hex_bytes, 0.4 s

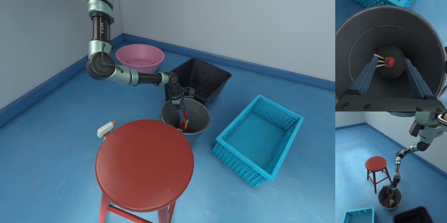R 156 624 590, 44 89 -8, -31 7 -95, 60. Camera 882, 7 71 70, 100 -9 0

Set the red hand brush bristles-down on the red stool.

77C8129EE8008008003EC
